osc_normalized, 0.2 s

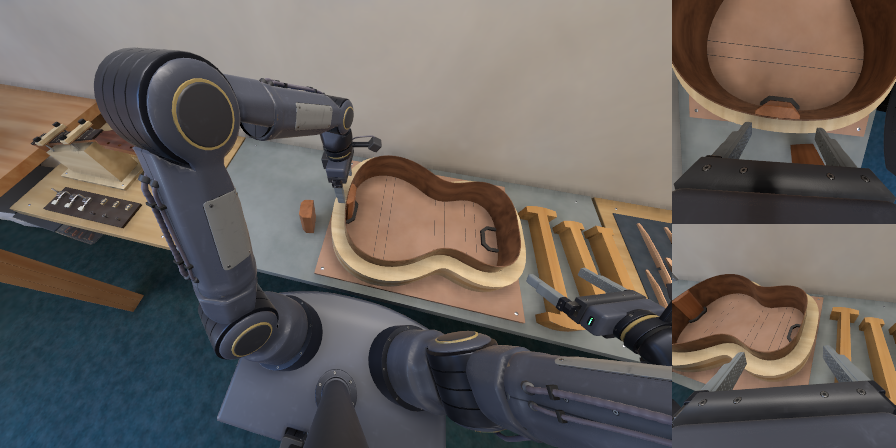R 289 -416 1051, 77 28 -57, 34 -94 0, 110. L 460 88 1013, 2 -15 -99, -100 -2 -2, 90. Base. Head 13 60. Camera 36 14 1534, 49 12 -87, 23 -97 0

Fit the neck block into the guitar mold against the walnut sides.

[0.000, 0.002, 0.001, 0.000, 0.000, 0.000, -1.00, -0.071, 0.134, 0.016, -0.217, -0.017, 0.035, -0.64, 0.000, 0.000, 0.000, 0.000, 0.000]
